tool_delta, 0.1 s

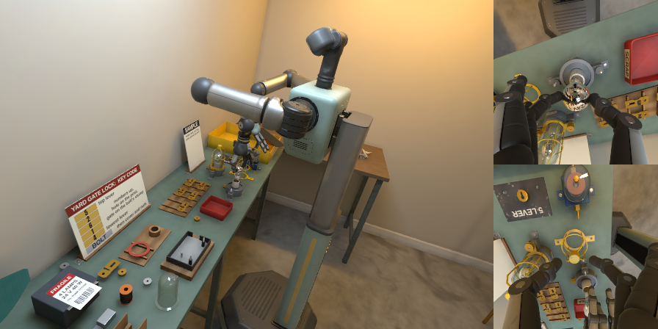R 118 642 1460, 1 100 -1, 93 -1 -37, 42, tips 0 -31 145, 23 103 129, 0 29 146, -23 103 129. L 72 682 1270, 0 100 0, -65 0 -76, 39, tips 0 30 145, 23 -80 145, 0 -27 146, -23 -78 145. Base. Camera 824, 8 46 89, 99 -16 0

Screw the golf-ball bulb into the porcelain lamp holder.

R500500500500500500501t500500500i500500499m500501500r500499500 L499502501500500500485t500491498i500500500m500513497r500500500 B500500500
